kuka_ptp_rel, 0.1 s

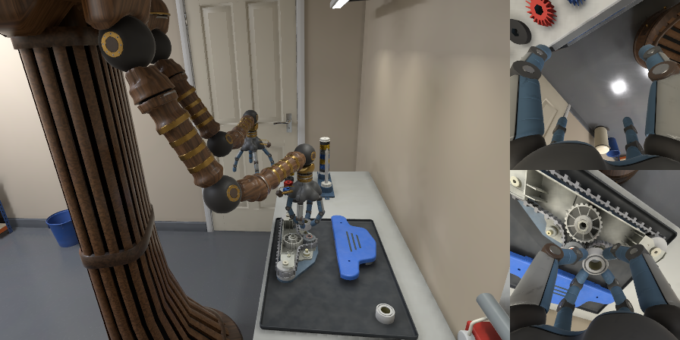R joints 22 22 -62 85 19 -96 -15, 595 -24 107, 0 -2 -100, 57 82 -2, 45, tips 0 -32 179, 33 0 179, 0 33 178, -31 0 179. L joints -27 28 88 98 -28 -98 24, 481 552 143, 0 0 -100, 0 -100 0, 195, tips 0 110 179, 110 0 179, 0 -110 179, -110 0 179. Torso joints 622. Base. Camera 252 -1084 775, 13 92 -37, 98 -17 -6

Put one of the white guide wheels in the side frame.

R: PTP_REL {A1 -0.55, A2 0.19, A3 0.11, A4 -0.73, A5 0.13, A6 0.56, A7 0.22}
R: GRIP(30.3)
